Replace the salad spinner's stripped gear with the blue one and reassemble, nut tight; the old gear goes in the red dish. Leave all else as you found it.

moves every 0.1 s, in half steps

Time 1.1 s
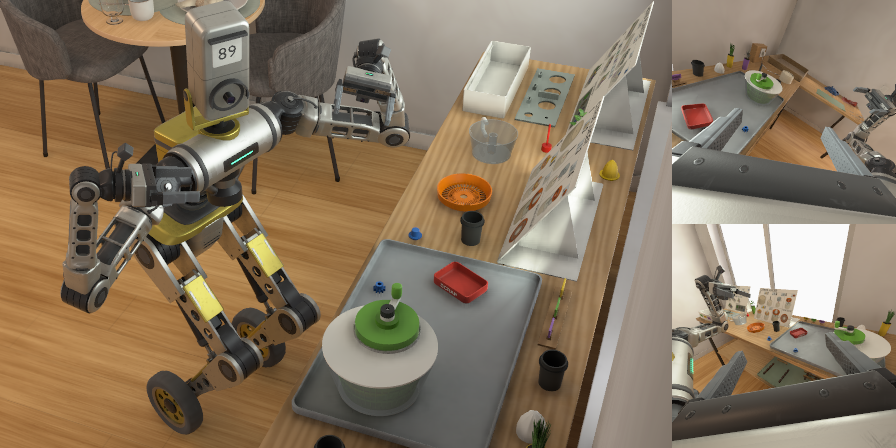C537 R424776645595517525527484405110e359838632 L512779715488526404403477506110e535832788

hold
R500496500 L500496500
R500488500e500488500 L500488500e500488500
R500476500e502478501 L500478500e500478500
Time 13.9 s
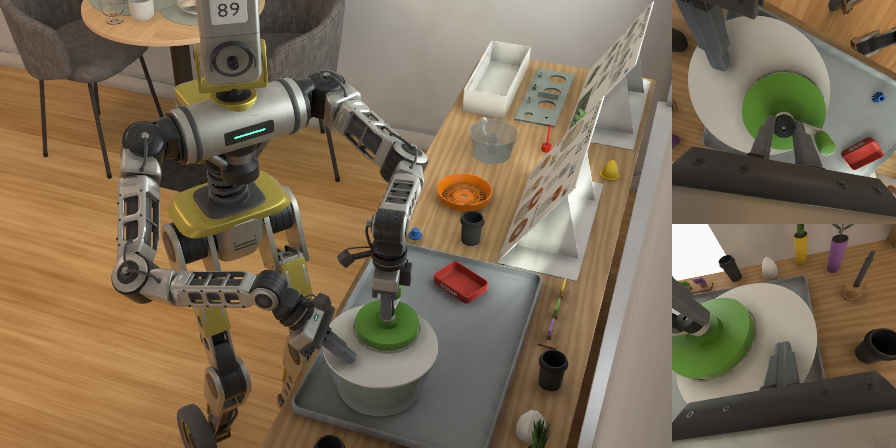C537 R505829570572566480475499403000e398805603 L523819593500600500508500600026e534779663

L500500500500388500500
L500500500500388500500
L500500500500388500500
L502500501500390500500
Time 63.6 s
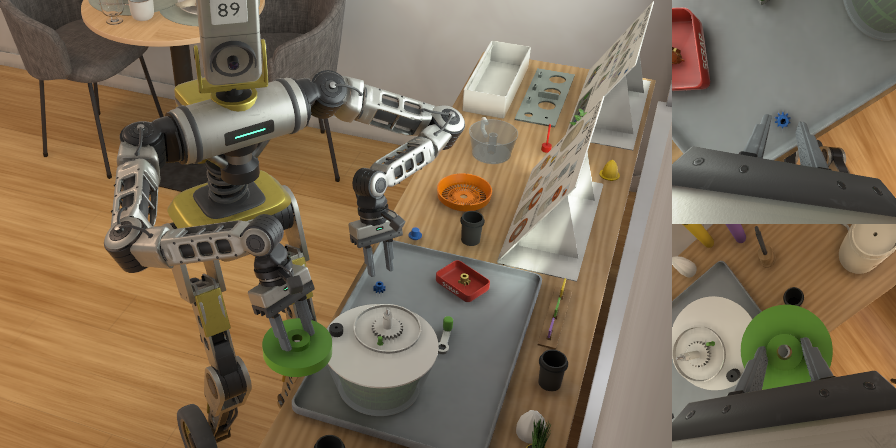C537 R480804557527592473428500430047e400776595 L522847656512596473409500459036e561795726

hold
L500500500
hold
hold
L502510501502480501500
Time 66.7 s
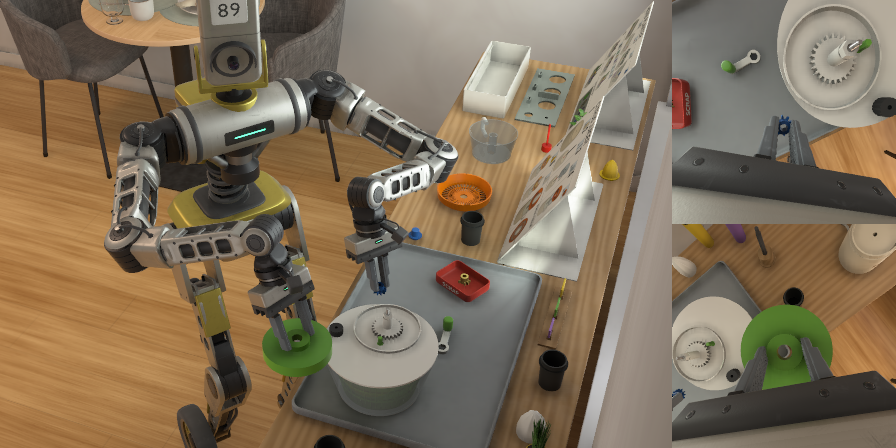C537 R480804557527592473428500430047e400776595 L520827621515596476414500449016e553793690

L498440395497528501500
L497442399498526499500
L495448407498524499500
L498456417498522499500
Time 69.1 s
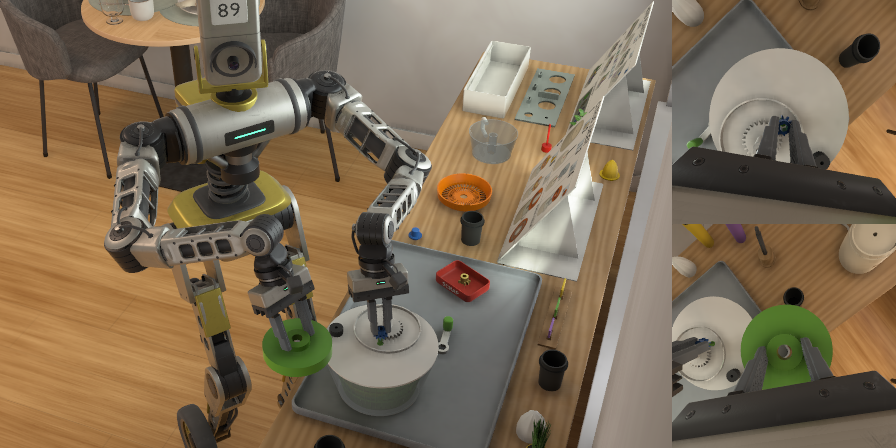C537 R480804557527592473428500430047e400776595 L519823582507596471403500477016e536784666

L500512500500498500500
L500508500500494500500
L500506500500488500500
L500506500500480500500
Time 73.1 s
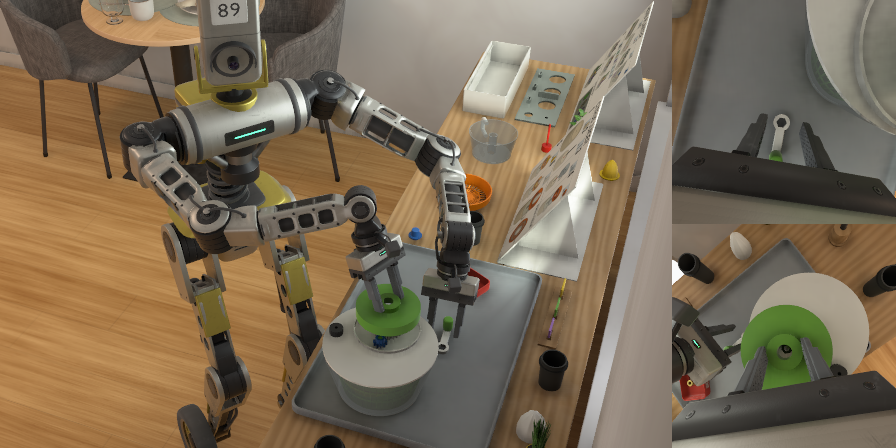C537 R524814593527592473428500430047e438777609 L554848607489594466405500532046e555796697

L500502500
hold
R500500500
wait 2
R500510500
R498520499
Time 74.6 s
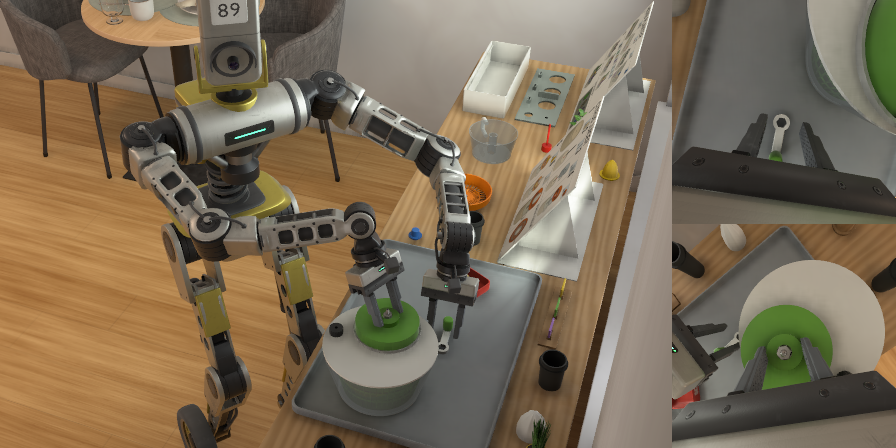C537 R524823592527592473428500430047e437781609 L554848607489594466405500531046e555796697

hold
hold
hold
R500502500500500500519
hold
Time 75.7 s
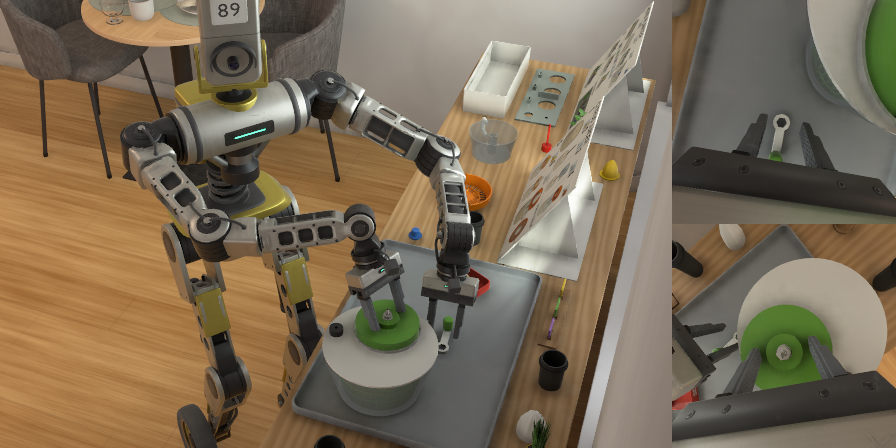C537 R523824592527592473428500430066e437781609 L554848607489594466405500531046e555796697

R495454496
R490458487500504500460
R474470468500506500460
R456482445500506500460
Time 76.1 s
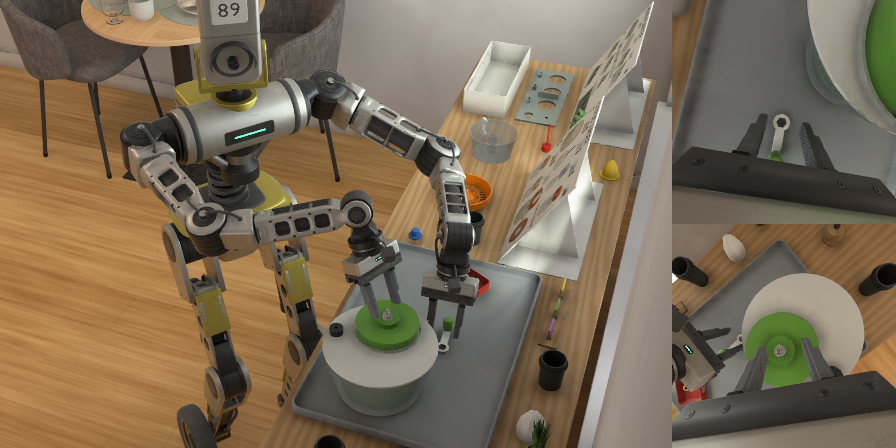C537 R521814589526592472426500432033e435777607 L554848607489594466405500531046e555796697

R437490422500508500467
R427492409500510500500
R422494402500510500500
R420494401500510500500
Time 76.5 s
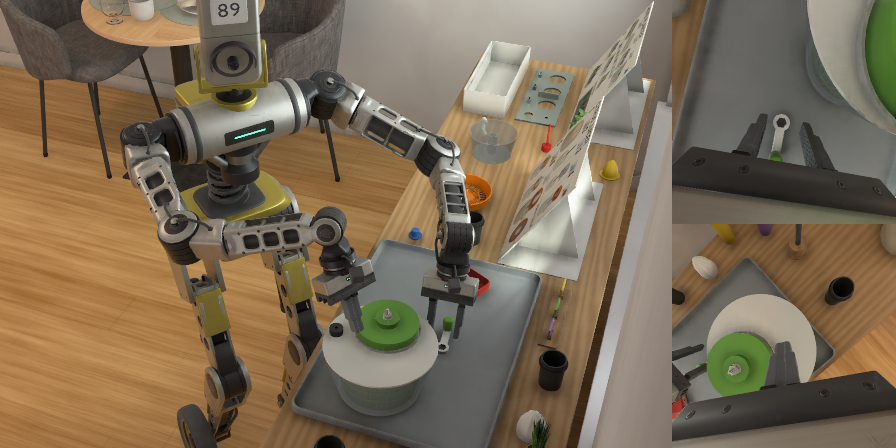C537 R505812571524592470422500437000e423776600 L554848607489594466405500531046e555796697

R418494401500510500500
R418492401500510500500
R423494405500510500500
R430494414500508500500
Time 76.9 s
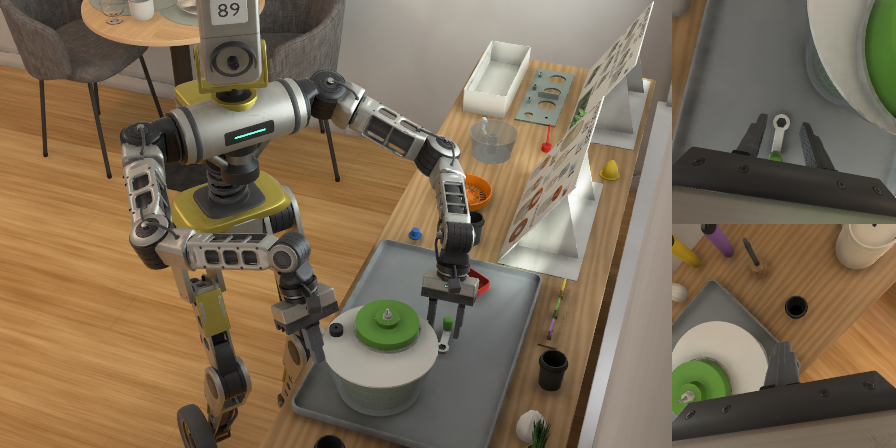C537 R489811552522592469418500443000e411775596 L554848607489594466405500531046e555796697

R444494431499506502500
R459496448499506502500
R473498465
R481498477498502499500
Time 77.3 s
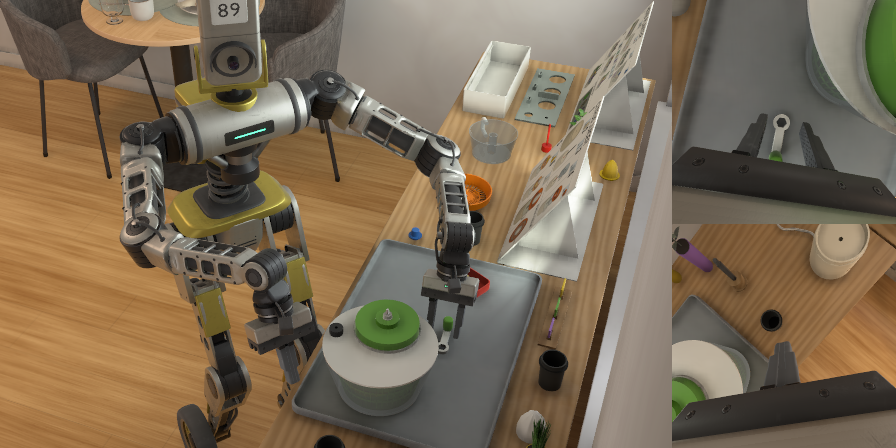C537 R477810538520592468415500447000e408774595 L554848607489594466405500531046e555796697

R491500490
hold
hold
hold
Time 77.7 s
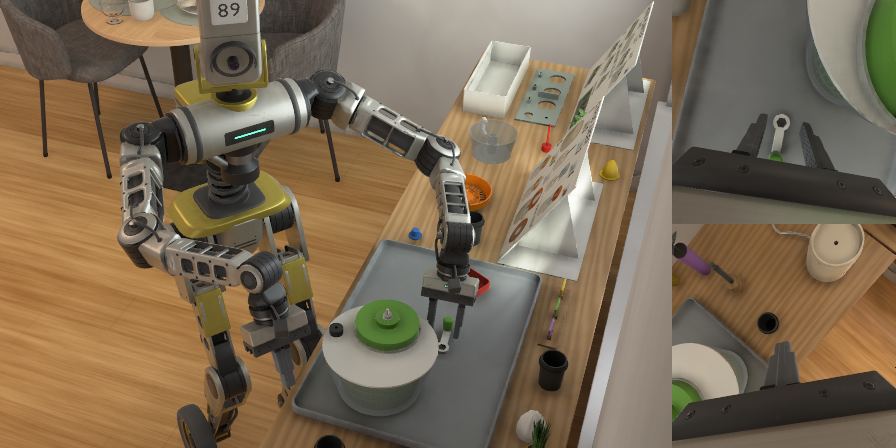C537 R476810537521592467415500447000e407774595 L554848607489594466405500531046e555796697

R500500500 L500512500
L500526500499498502500
L500538500499496502500
L500540500500496500500
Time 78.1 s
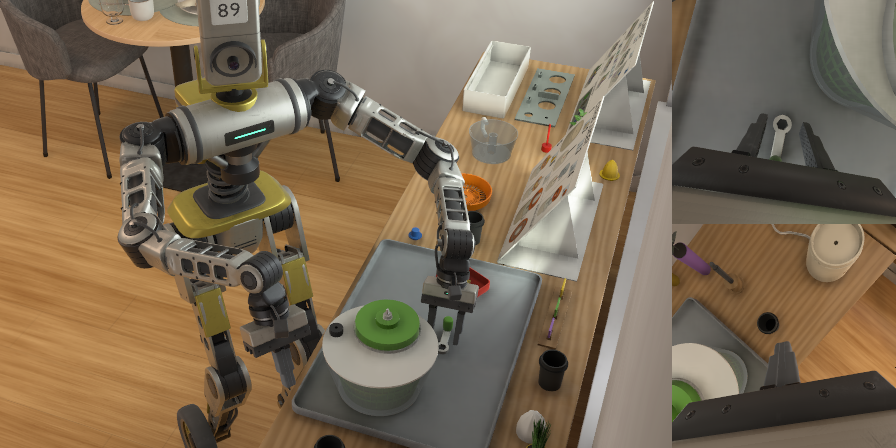C537 R476810537520592467415500447000e407774595 L554854607489593466405500530046e555798697

L498532499
L500522500500498500500
L500514500
L500512500
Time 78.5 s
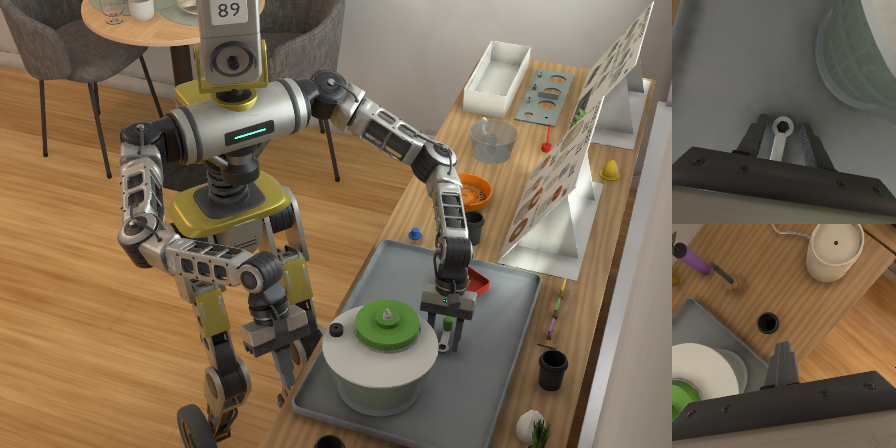C537 R476810537520592467415500447000e407774595 L554859607489593466404500529046e553800697

hold
hold
L500500500500500500460
L500500500500500500460
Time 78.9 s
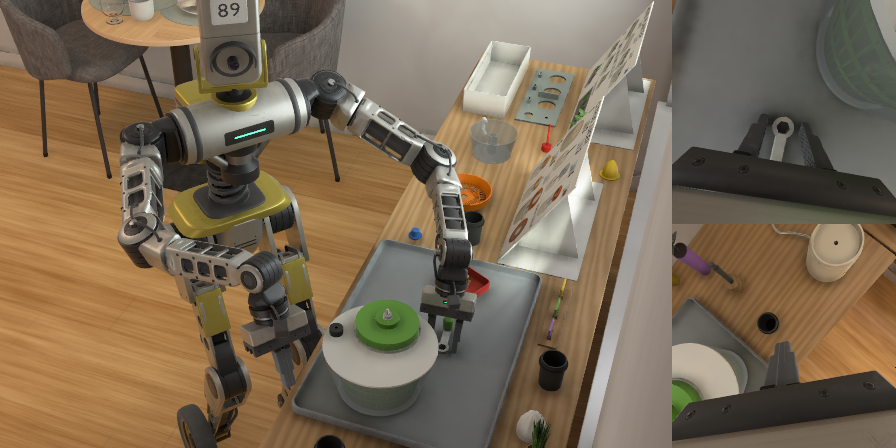C537 R476810537520592467415500447000e407774595 L554859607489593466404500529044e553800697

L500500500500500500460
L500500500500500500490
L500500500500500500490
L500500500500500500490
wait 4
L500482500
L500462500
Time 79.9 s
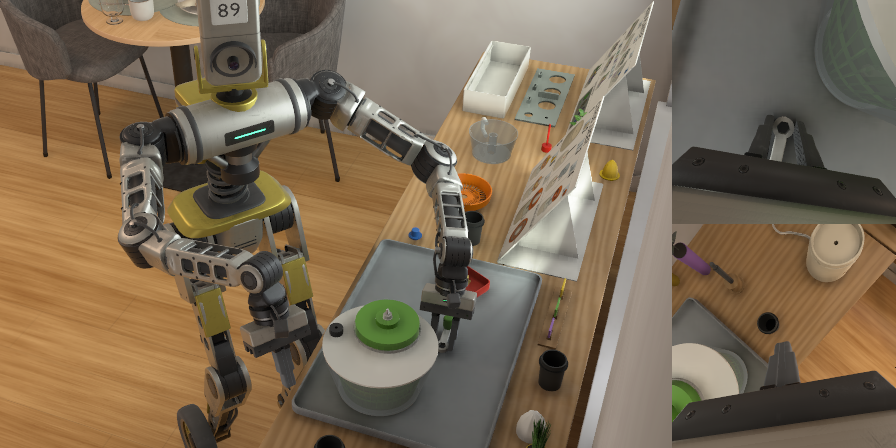C537 R476810537520592467415500447000e407774595 L554857607490593466404500529029e554800697

L500438500
L500420500
L494404498
L488396493
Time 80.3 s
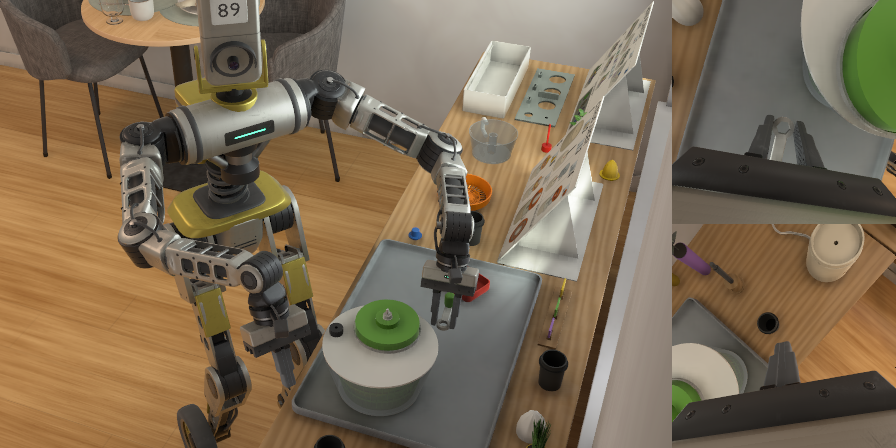C537 R476810537520592467415500447000e407774595 L553839606490593466404500529029e556794697

L468400482
L448412474502502501500
L427426463
L414438457
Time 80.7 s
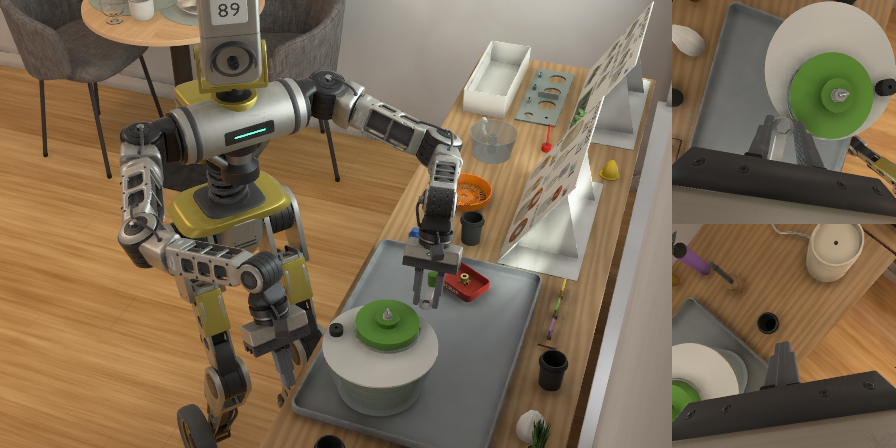C537 R476810537520592467415500447000e407774595 L540821600489594466404499529029e555786690

L414450457
L423458461
L439470470
L455484479
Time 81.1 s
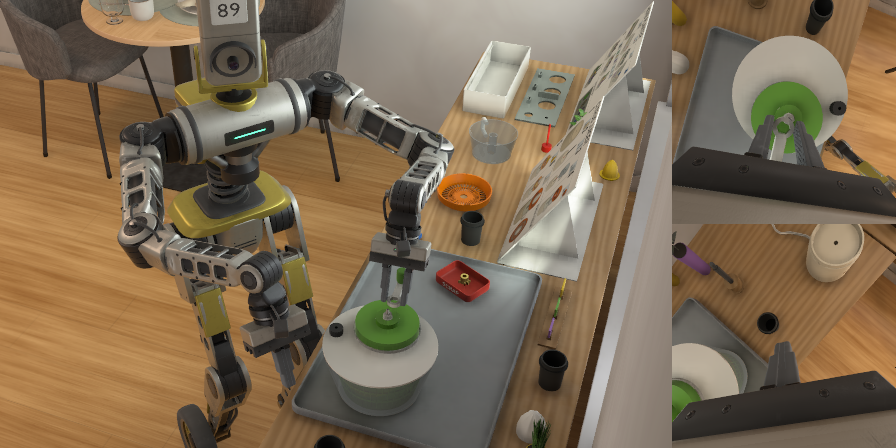C537 R476810537520592467415500447000e407774595 L526813594489594467404500529029e549782679

L475500487
L489516495
L498524499
L500522500
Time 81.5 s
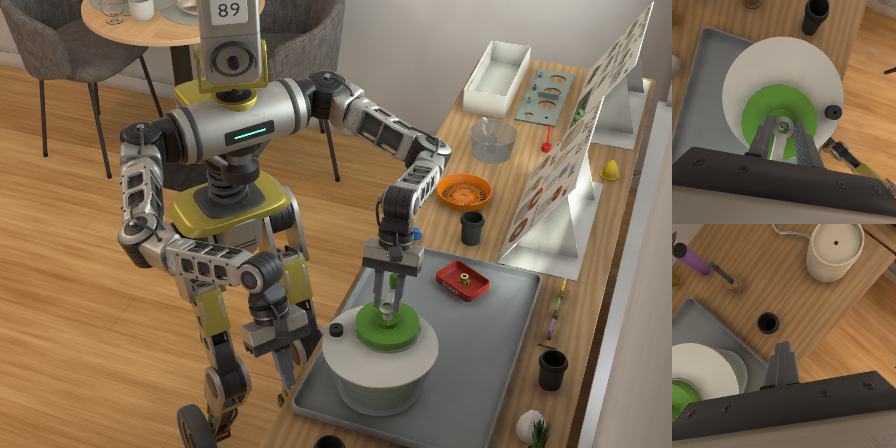C537 R476810537520592467415500447000e407774595 L522815592489594466404499529029e548783677

L500518500e497514501
L500514500e497514501
L500508500
hold
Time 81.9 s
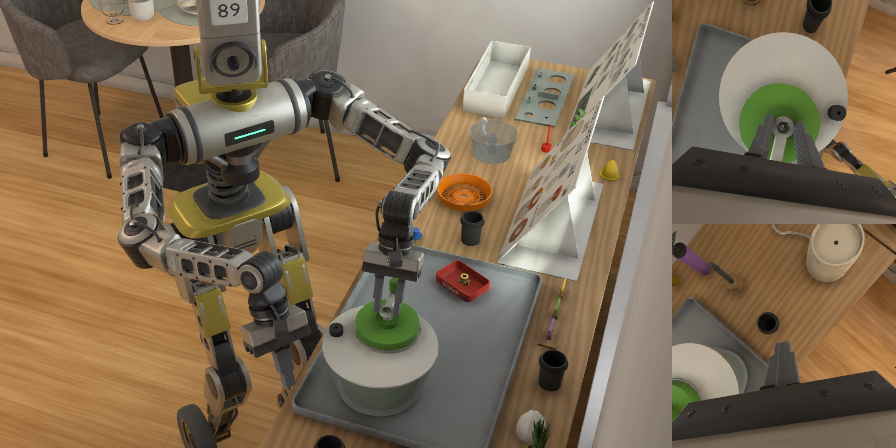C537 R476810537520592467415500447000e407774595 L522818592489594466404499529029e547786678

hold
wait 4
L502502496515498495500
L502502494528498490500
L498504495523498492500
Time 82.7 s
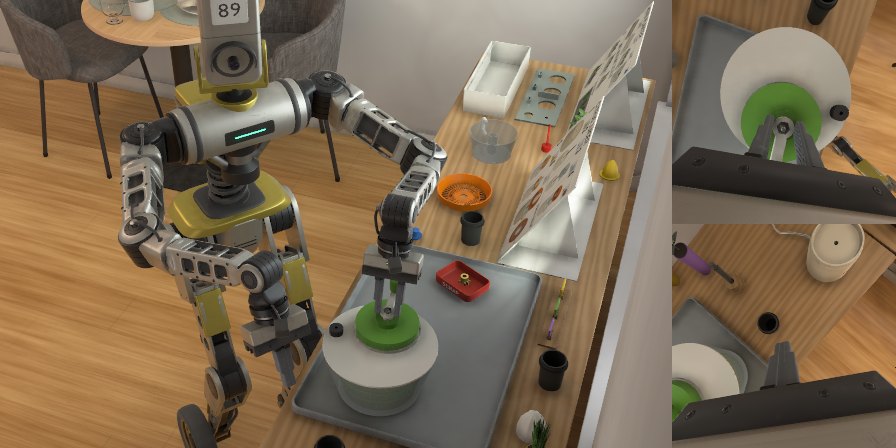C537 R476810537520592467415500447000e407774595 L523818591493597476404500528029e544782673

L498506499
L503506503
hold
L500502504
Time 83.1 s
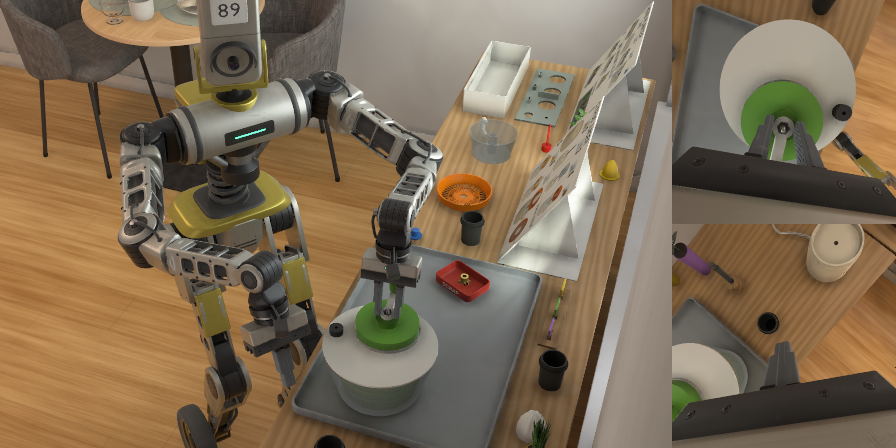C537 R476810537520592467415500447000e407774595 L523819591494598479404500528029e542782671

hold
L502504505
L502504505499500502500
L501506503492500503500
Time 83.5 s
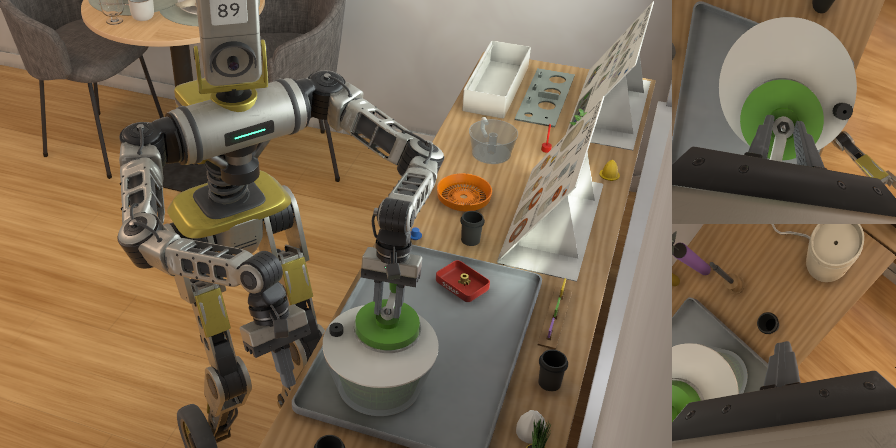C537 R476810536520592467415500447000e407774595 L523820592494598479404500528029e543782672

L500504500485500505500
L499504497483500504500
L499504497483500504500
L499504497488500504500
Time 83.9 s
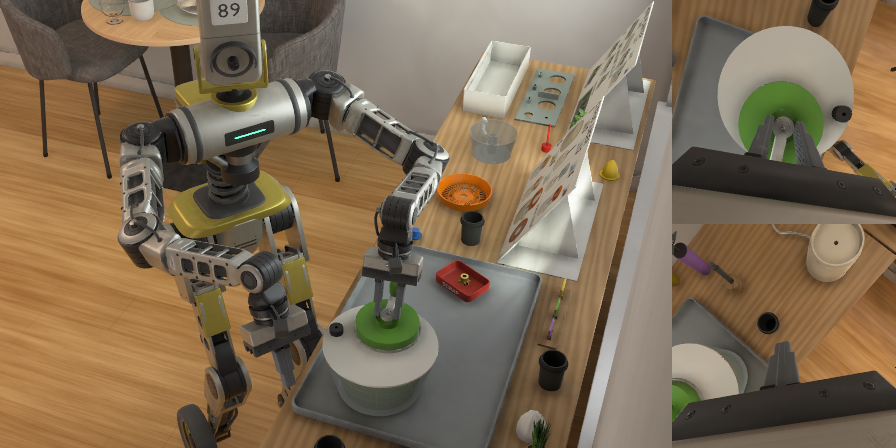C537 R476810537520592467415500447000e407774595 L523821592491594468404500528029e547786677

L500502500
hold
hold
L500500500502500501517
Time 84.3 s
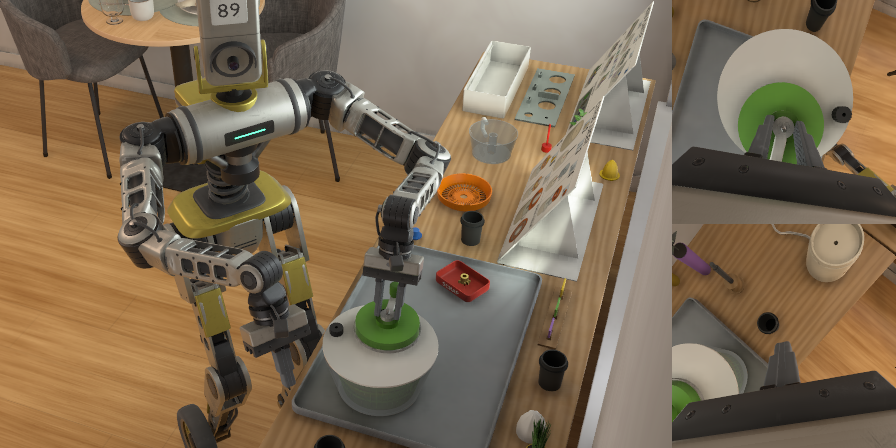C537 R476810537520592467415500447000e407774595 L523821592490593466404500528029e548787678

hold
hold
hold
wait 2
L500486500501502498500
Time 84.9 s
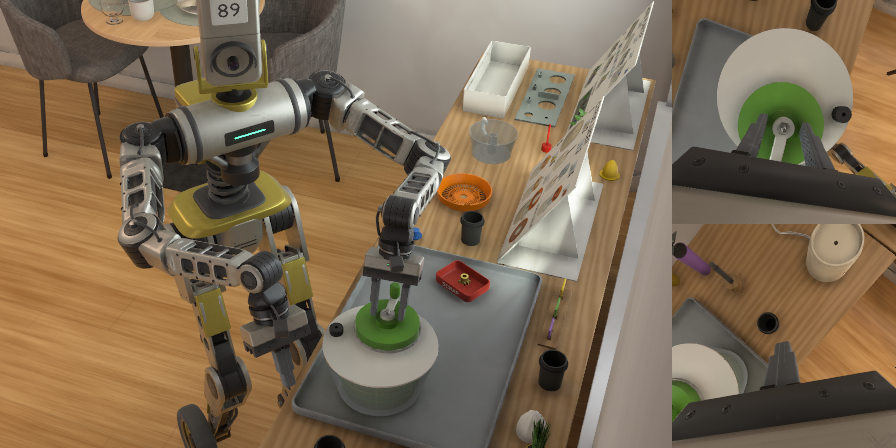C537 R476810537520592467415500447000e407774595 L523821592489594466404499528046e547787678

L500470500501506498500
L497460501504518495500
L493460501508532490496
L480474500512542488500
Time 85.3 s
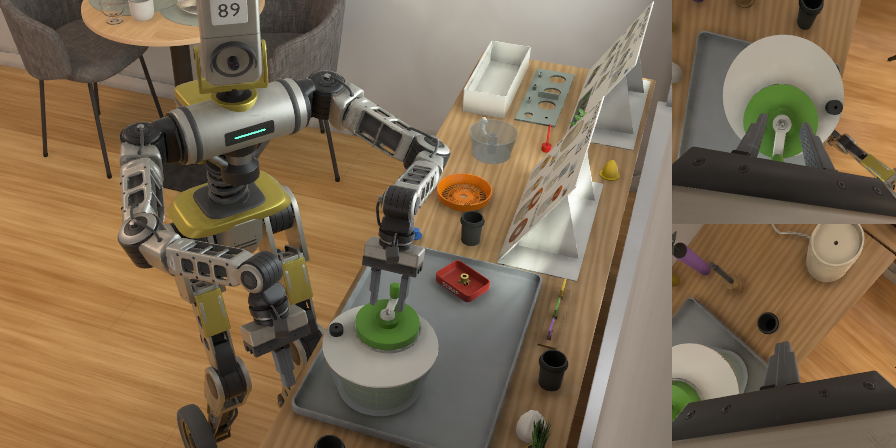C537 R476810537520592467415500447000e407774595 L522814592489595471409502540046e546782675

L465494501514548488500
L445512497517554485500
L432522496518560484500
L427526493518562484500
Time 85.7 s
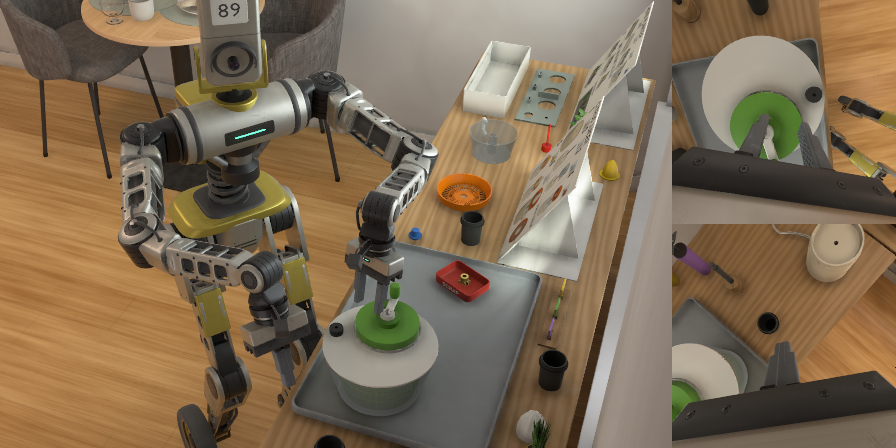C537 R476810537520592467415500447000e407774595 L511815592491599486432504573042e538778666

L433526494515560485500
L445522497512548486500
L461516499509536489500
L475510498507524494500
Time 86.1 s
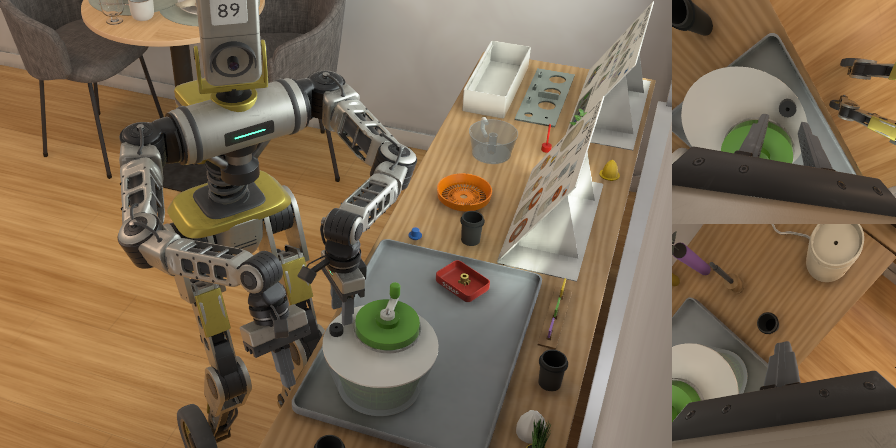C537 R476810537520592467415500447000e407774595 L499820591499600498464502593042e527776658

L486506498503514497500
L492502499
L498500499
hold
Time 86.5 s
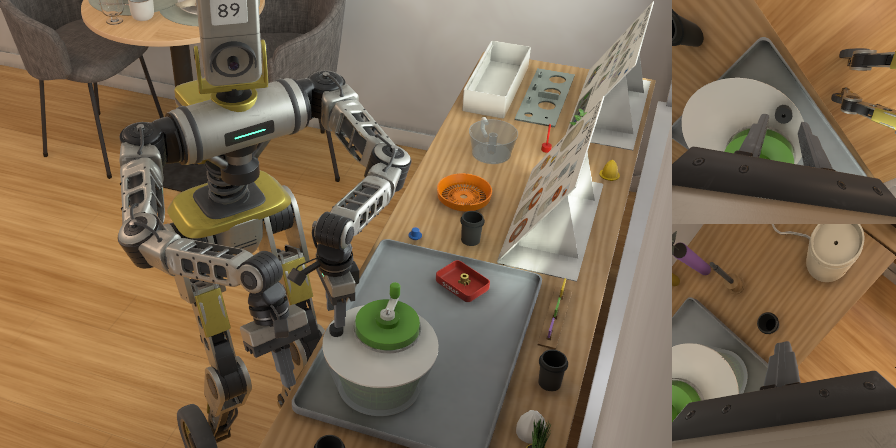C537 R476810537520592467415500447000e407774595 L497820591500600500470501595042e524776657

hold
hold
L500520500
L502536501502500501500
L503540499
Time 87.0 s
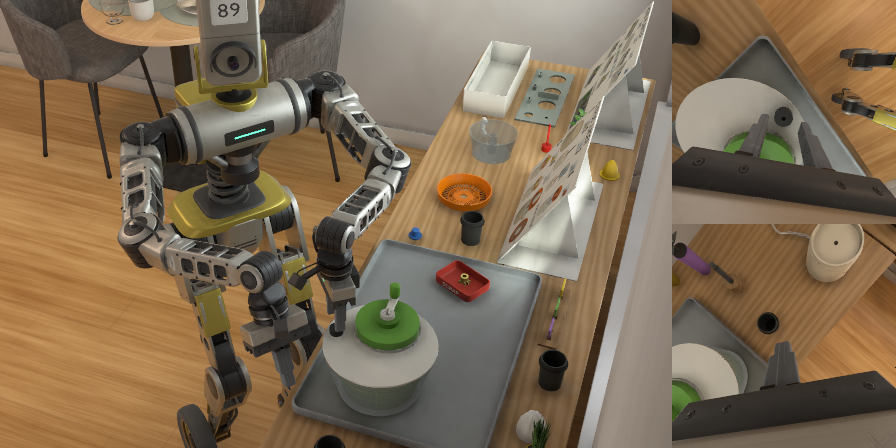C537 R476810537520592467415500447000e407774595 L497824591500600500470500595042e524778657

L501534498
L500526500
L500518500
L500510500
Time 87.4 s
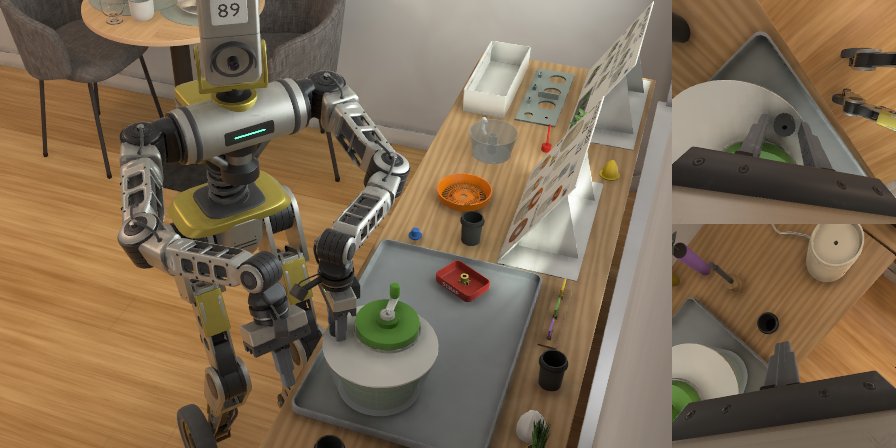C537 R476810537520592467415500447000e407774595 L497830591500600500470500595042e524780658

hold
hold
L500498500500500500460
L500498500500500500460
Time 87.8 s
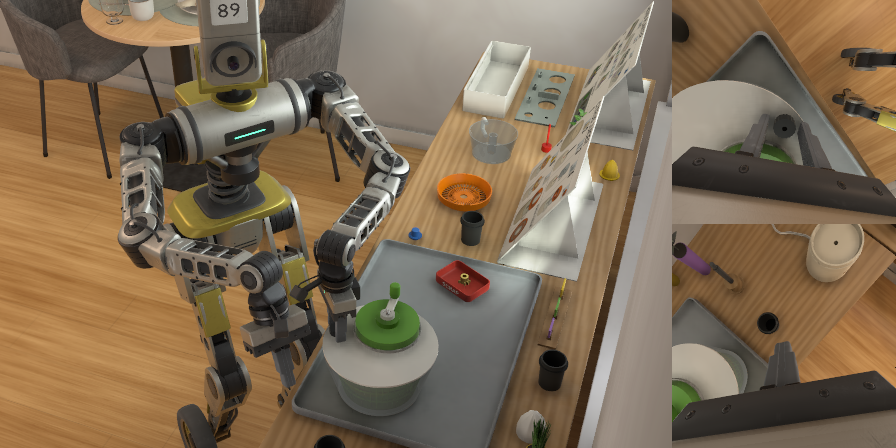C537 R476810537520592467415500447000e407774595 L497831591500600500470500595027e524781658

L500500500500500500473
hold
hold
hold
L500484500
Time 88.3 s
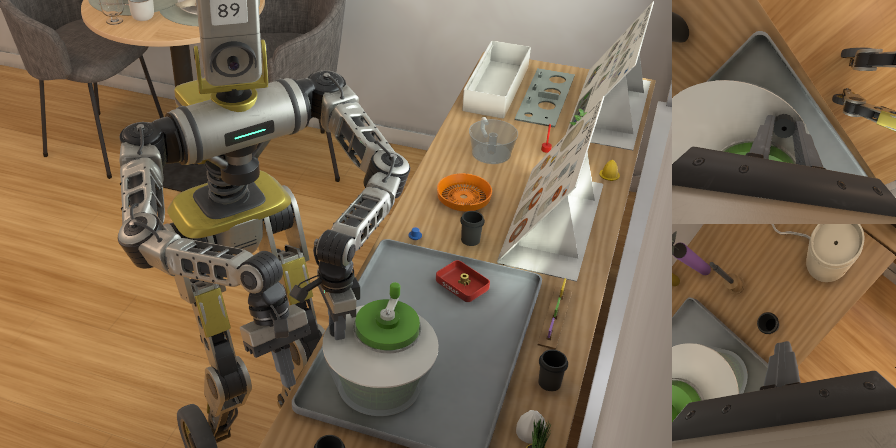C537 R476810537520592467415500447000e407774595 L497830591500600500470500595027e524781658

L500468500500494500500
L503466499500468500500
L506474500500438500500
L508478501500414500500
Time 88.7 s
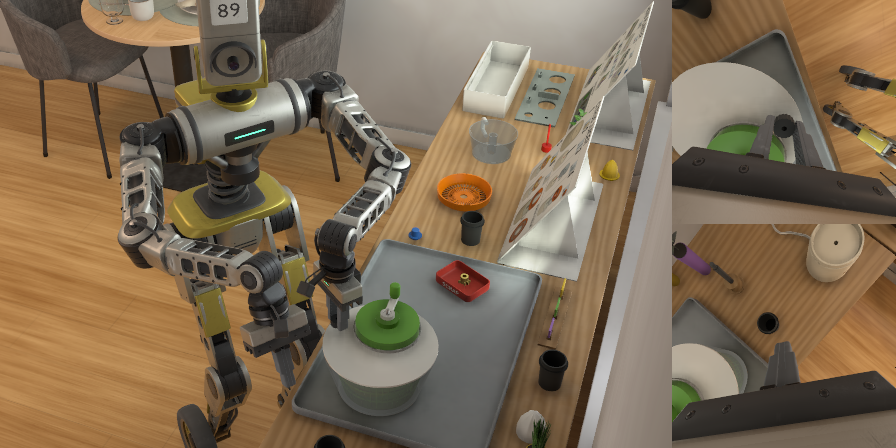C537 R476810537520592467415500447000e407774595 L498824591500600500441500581027e524778657

L511480500500398500500e500504500
L520482500500392500500e502506501
R501502503 L529486499500392500500e506498500
R513504516498492495500 L537486500501392498500
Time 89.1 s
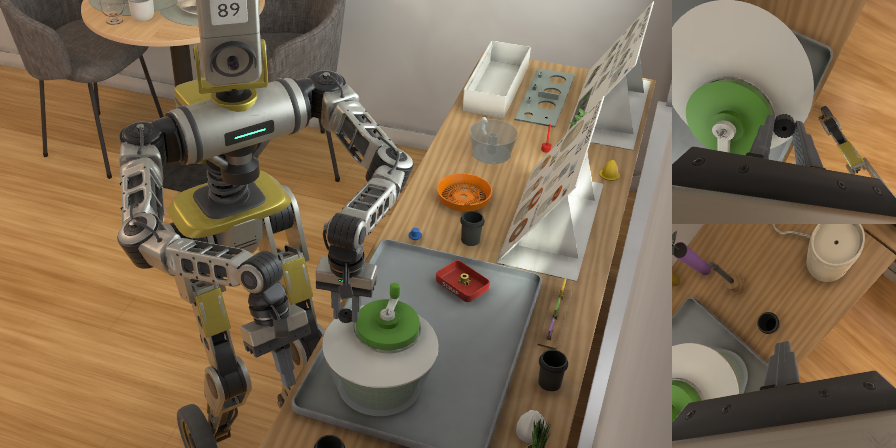C537 R477810537521592467416500446000e407774595 L503820591500600500401500514027e525778658

R527508533495482491500 L537486500501392498500
R546516552491472485500 L538486498500390500500
R561522571486462481500 L539488499500390500500
R572526587484452476500 L541490500500392500500
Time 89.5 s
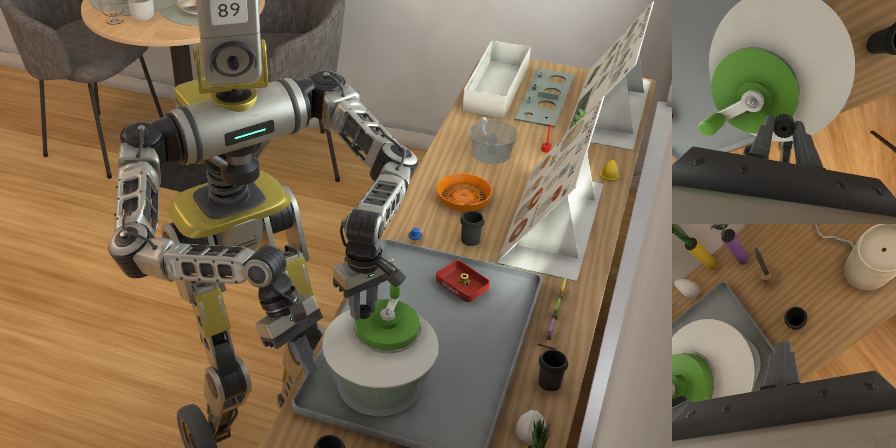C537 R488814550540586467431504428000e402780595 L512817591500600500422500438027e528777659

R579526596483448473500 L537492500501392498500
R574526592482450475500 L530492500501390498500
R564526581485454479500 L524494499500390500500
R542532555488462482500 L520496500500392500500e499508502
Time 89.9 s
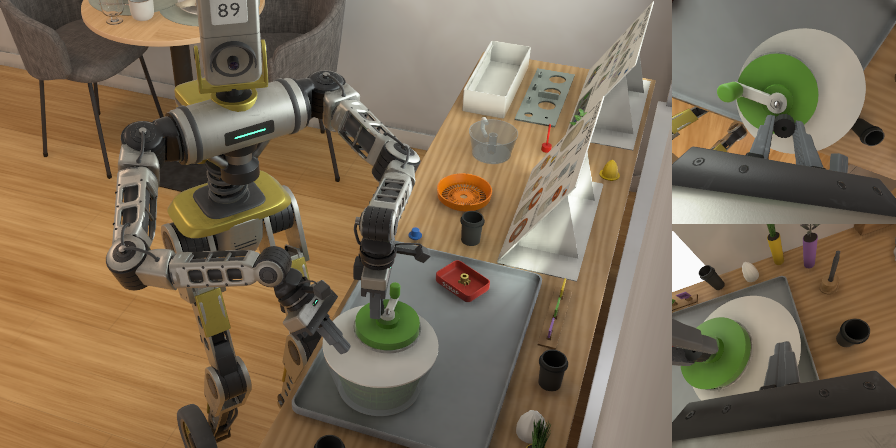C537 R503820568564573475462502408000e398789597 L518816590500600500492500400027e529776660

R526538530491472485500 L518496499500392500500
R512538514494480489500 L513498499500392500500
R503532503497486492500 L509498499500394500500
R500524500 L506498500501404498500
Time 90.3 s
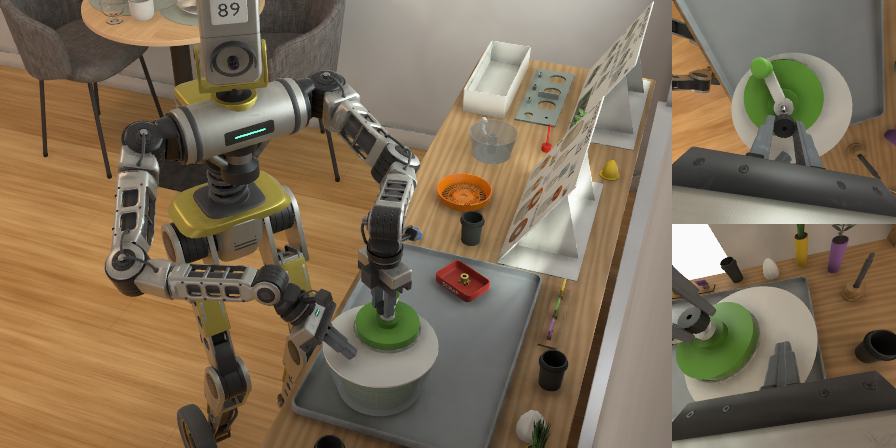C537 R505827570572567482475501403000e396795599 L521815590500600500565500424027e529778660

R498520499 L504498500500422500500
R500518500 L504500502500454500500
R500514500 L502500501
R498512499 L500500500
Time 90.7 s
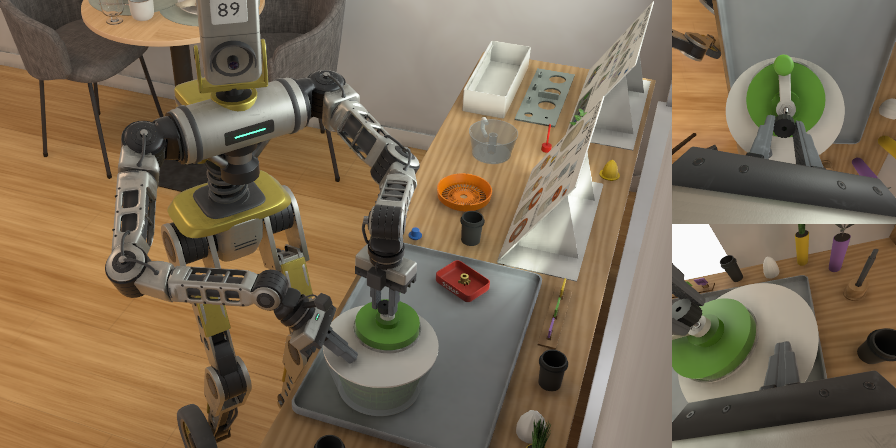C537 R506829571573566481475501403000e396797599 L521815590500600500584500446027e528778660

L500500500500500500500
R498512499
hold
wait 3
L502502496
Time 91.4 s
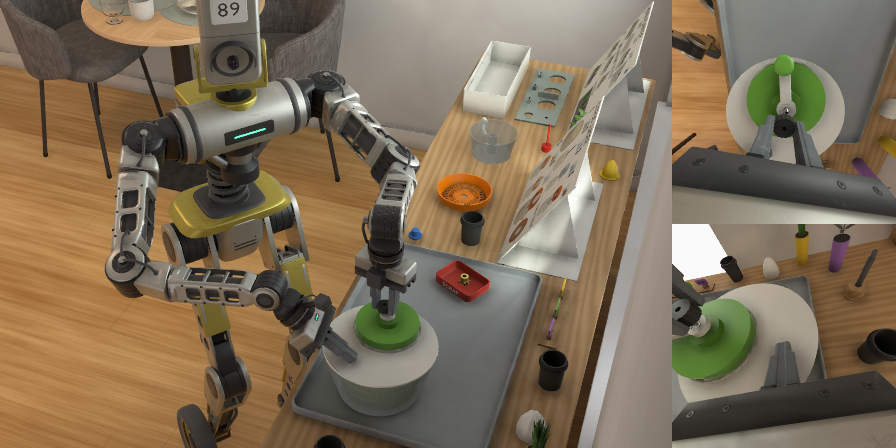C537 R506829571573566481475501403000e396797599 L521815590500600500584500446027e529778660

hold
hold
hold
L505502509
L512504518
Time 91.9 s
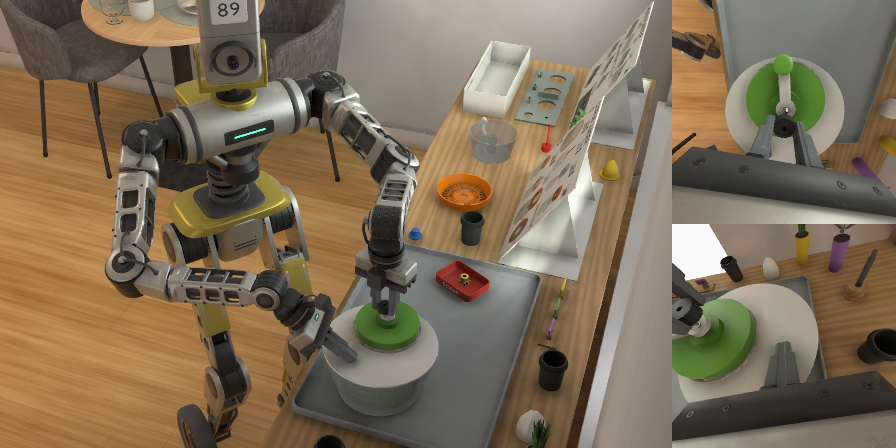C537 R506829571573566481475501403000e396797599 L521815591500600500584500446027e529778660

L511508515
L504510506501500503500
L502512501
L503512499
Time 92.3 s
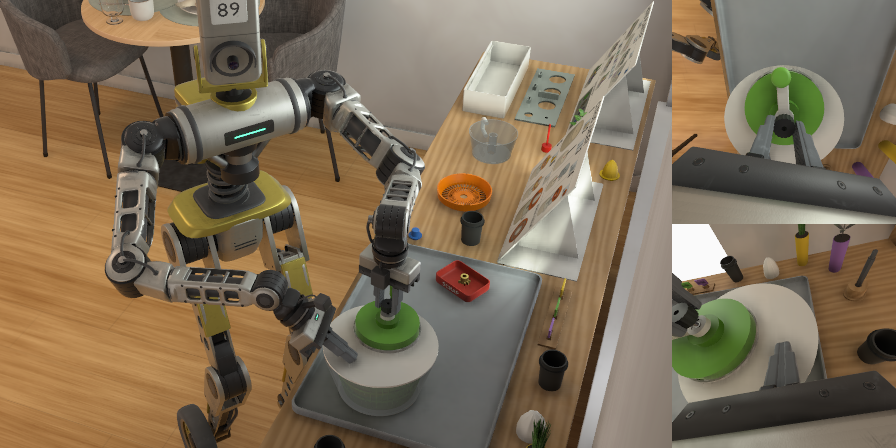C537 R506829571573566481475501403000e396797599 L523816593499600500584501446027e532780662

L501512498
L501512498
hold
hold
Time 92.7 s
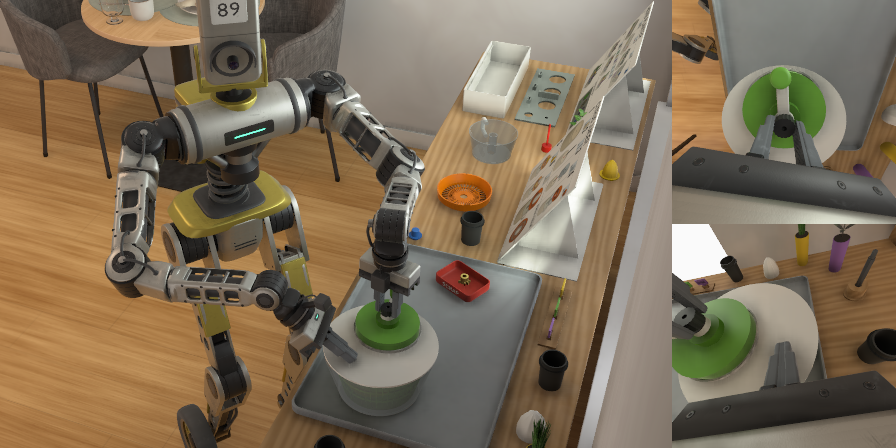C537 R506829571573566481475501403000e396797599 L523819593500600500584500446027e532781662

hold
L500502500500544500500
L500502500500590500500
L501502498500608500500
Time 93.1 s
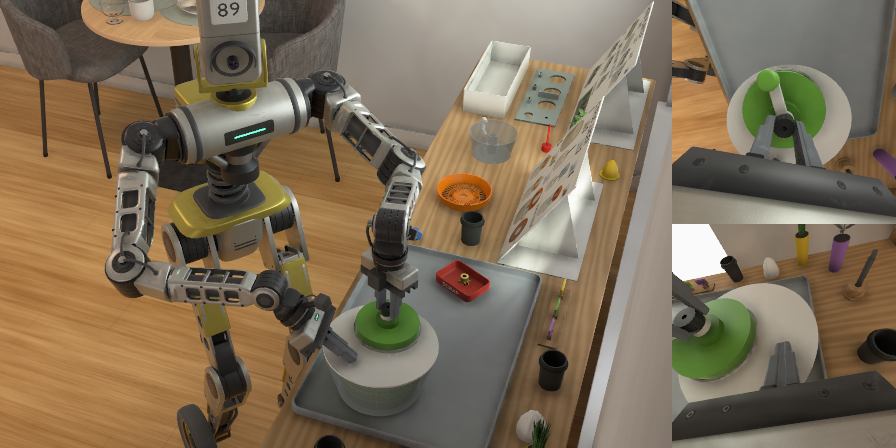C537 R506829571573566481475501403000e396797599 L523819593500600500570500428027e532780662

L501502498500608500500
L503502499500608500500
L503502499500608500500
L503502499499608502500
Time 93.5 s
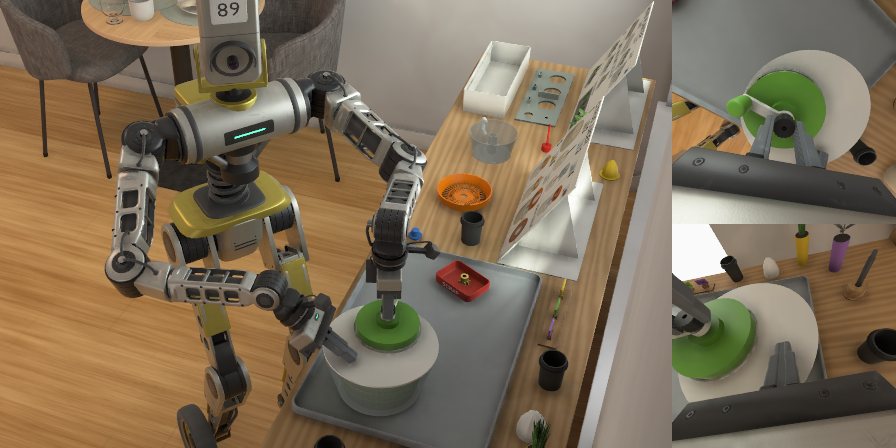C537 R506829571573566481475501403000e396797599 L523819593500600500497500400027e533778663

L501502498499608502500e501502503
L501502498500608500500
L502502496500608500500
L502502496499610502500
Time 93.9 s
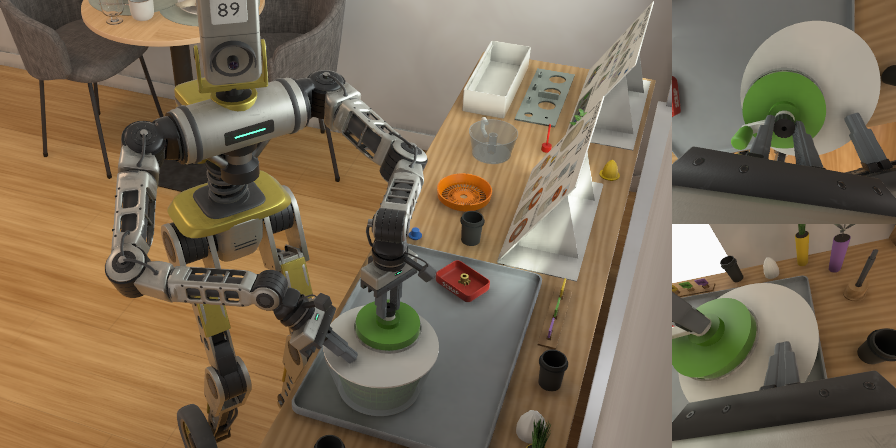C537 R506829571573566481475501403000e396797599 L523819593500600501426500433027e533778663

L501502498499610502500
L499502497499608502500
L499502497499608502500
L499502497499608502500
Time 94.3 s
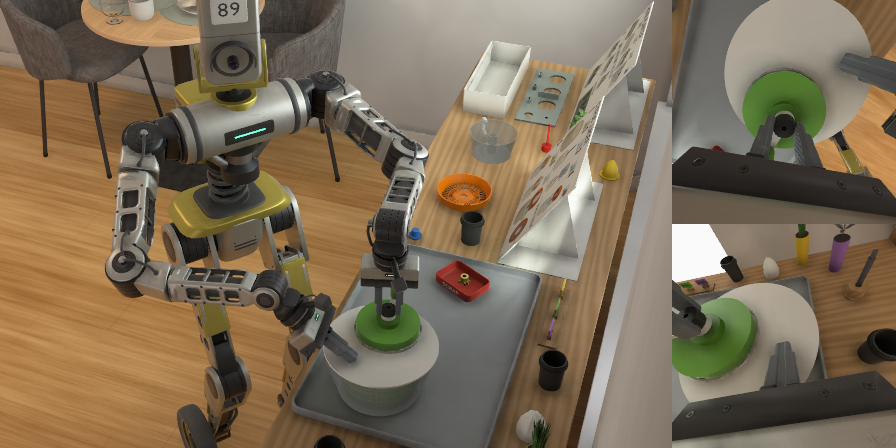C537 R506829571573566481475500403000e396797599 L523819593500600501400500508027e534776663

L499502497499610502500
L499502497499610502500
L497502497499608502500
L497502497499608502500
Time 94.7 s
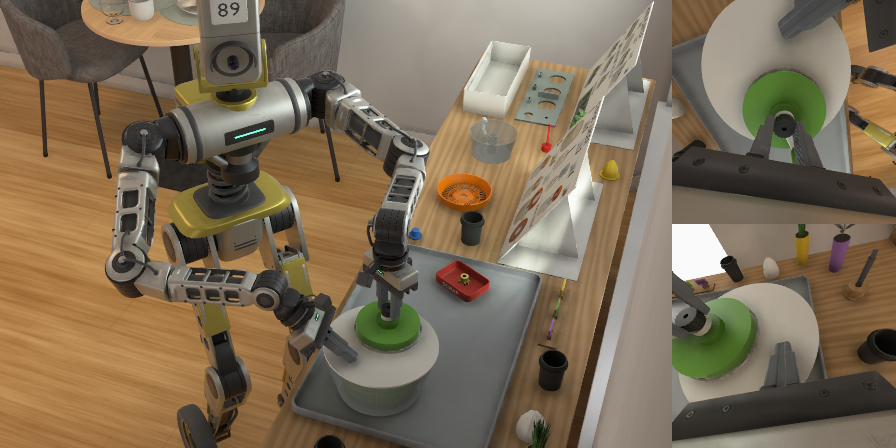C537 R506829571573566481475500403000e396797599 L524819593500600500445500583027e535774663

L497502497501610503500
L498502499501610503500
L498502499499608502500
L498502499500608500500
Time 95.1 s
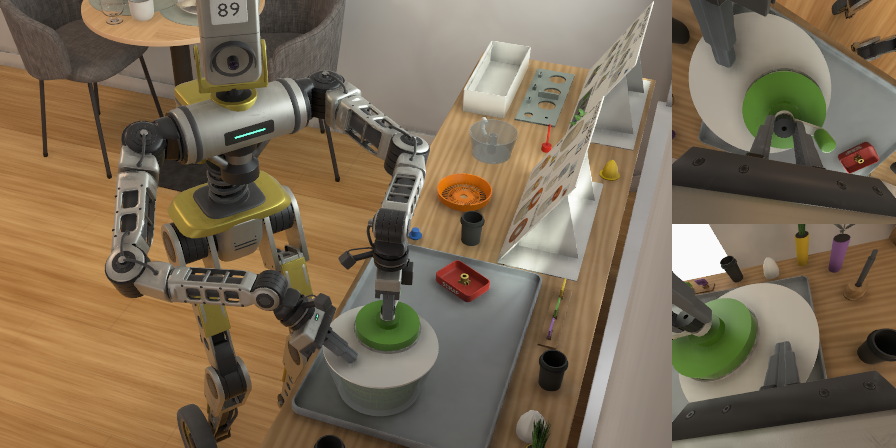C537 R506829571573566481475501403000e396797599 L523819593500600500513500599027e535773663

L498502499502608501500
L498502499502610501500
L498502499499610502500
L499502502499608502500
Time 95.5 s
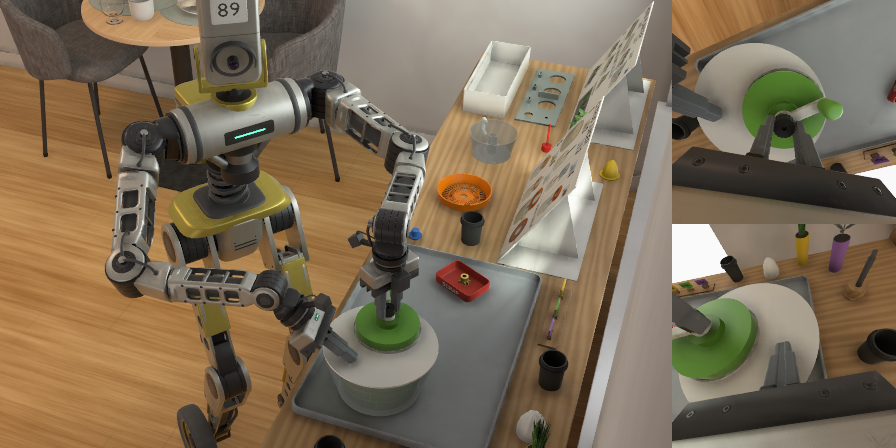C537 R506829571573566481475501403000e396797599 L523819593500600500581500559027e535772663

L499502502500600500500
L500502500502564501500
L500502500502524501500
hold
